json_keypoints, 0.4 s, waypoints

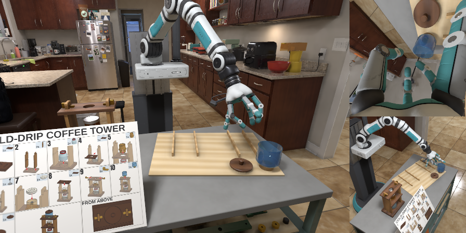R 771 276 202, 55 21 -81, -17 98 14, 41, tips 0 -29 146, 113 -37 129, 17 23 146, -17 23 146, -109 -35 133. Base. Camera 1380 -133 502, -91 19 -37, 21 98 -2
{"arm": {"points": [705.4, 250.6, 298.9, 776.3, 245.7, 197.4, 766.0, 305.6, 206.0], "thumb": [0.0, -29.0, 146.3], "index": [112.9, -36.6, 129.2], "middle": [16.8, 23.1, 146.3], "ring": [-16.7, 23.2, 146.3], "little": [-108.6, -35.2, 133.0]}, "base": [0.0, 0.0, 0.000]}

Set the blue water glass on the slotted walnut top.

{"arm": {"points": [706.8, 326.2, 248.9, 764.8, 322.5, 139.6, 753.4, 382.3, 148.8], "thumb": [0.0, -29.1, 146.3], "index": [112.1, -36.9, 129.3], "middle": [16.6, 23.3, 146.5], "ring": [-16.5, 23.2, 146.5], "little": [-111.7, -36.3, 130.0]}}
